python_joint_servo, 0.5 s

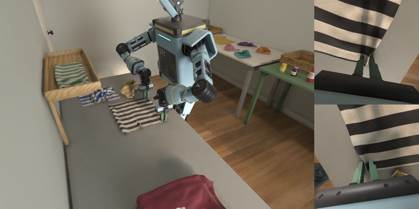R joints 75 19 -114 118 55 -74 18, 231 -52 814, 0 1 -100, 100 1 0, 15. L joints 67 61 -107 129 48 -68 -11, 235 261 813, 0 -1 -100, -100 0 0, 16. Torso joints 515. Base. Camera 715 1145 1611, -36 -75 -56, -90 44 0
right.servo_j([1.317, 0.339, -1.996, 2.061, 0.959, -1.293, 0.306])
right.gripper.move(0.015)
left.servo_j([1.173, 1.073, -1.868, 2.260, 0.836, -1.184, -0.192])
left.gripper.move(0.016)
torso.move(0.515)
base.move(0.000, 0.000, 0.000)

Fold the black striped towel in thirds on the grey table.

right.servo_j([1.320, 0.346, -1.992, 2.044, 0.972, -1.278, 0.281])
right.gripper.move(0.007)
left.servo_j([1.176, 1.070, -1.863, 2.244, 0.846, -1.174, -0.206])
left.gripper.move(0.007)
